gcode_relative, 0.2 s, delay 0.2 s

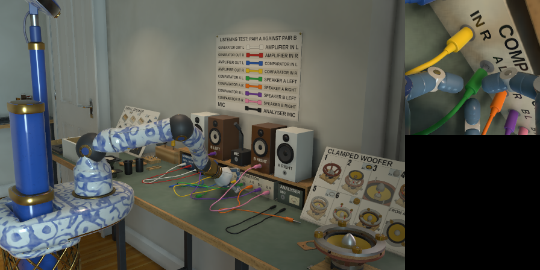R 717 -100 31, 83 0 -55, 27 -87 41, 23, tips 0 -19 132, 17 10 132, -17 10 132. Base. Camera -595 -1412 642, 63 75 -20, 77 -64 0

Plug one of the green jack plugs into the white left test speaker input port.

G91 G1 X0.0 Y0.0 Z0.0 A0.0 B0.0 C0.0 S13.5
M100 (thumb) 0.0 1.0 0.0
M100 (index) -1.0 -0.5 0.0
M100 (middle) 1.0 -0.5 0.0
